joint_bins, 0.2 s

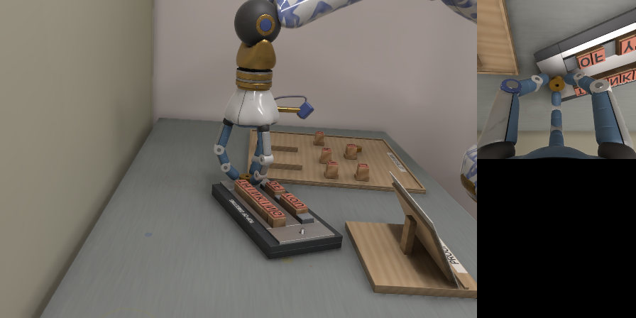R joints -5 58 14 57 -13 66 -42, 658 125 45, -1 0 -100, 49 87 0, 30, tips 0 -23 147, 20 11 146, -20 11 146. Torso joints 541. Base. Camera 697 946 347, -2 -95 -32, -100 0 6

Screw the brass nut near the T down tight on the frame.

128 128 128 128 128 128 128 39 128 133 128 125 126 128 132 126 128 128 128 128 128
